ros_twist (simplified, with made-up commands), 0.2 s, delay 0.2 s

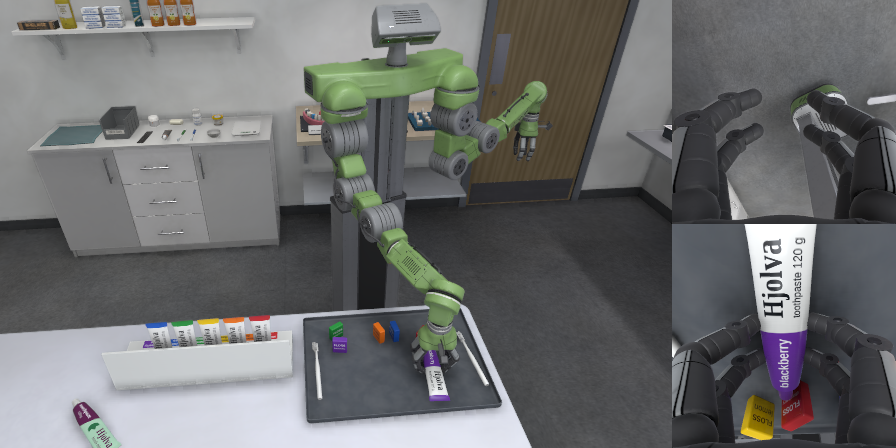R 610 -193 21, -8 4 -100, -39 -92 0, 36, tips 19 -26 146, 18 26 146, -18 25 146, -18 -24 146. L -15 648 187, 0 0 -100, 86 -51 0, 40, tips 18 28 147, 18 -28 147, -18 -28 146, -18 28 147. Base. Camera 1268 -756 1005, -76 34 -55, 42 91 -1

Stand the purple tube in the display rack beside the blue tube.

right_twist: {linear: {x: 0.000, y: 0.001, z: 0.055}, angular: {x: 0.00, y: 0.00, z: 0.00}}
right_gripper: {position: 0.021}
right_thumb: {thumb_x: 0.000, thumb_y: 0.000, thumb_z: 0.000}
right_index: {index_x: 0.000, index_y: 0.000, index_z: 0.000}
right_middle: {middle_x: 0.000, middle_y: 0.000, middle_z: 0.000}
right_ring: {ring_x: 0.000, ring_y: 0.000, ring_z: 0.000}
left_twist: {linear: {x: 0.000, y: 0.000, z: 0.000}, angular: {x: 0.00, y: 0.00, z: 0.00}}
left_gripper: {position: 0.040}
left_thumb: {thumb_x: 0.000, thumb_y: 0.000, thumb_z: 0.000}
left_index: {index_x: 0.000, index_y: 0.000, index_z: 0.000}
left_middle: {middle_x: 0.000, middle_y: 0.000, middle_z: 0.000}
left_ring: {ring_x: 0.000, ring_y: 0.000, ring_z: 0.000}
cmd_vel: {linear: {x: 0.000, y: 0.000}, angular: {z: 0.00}}
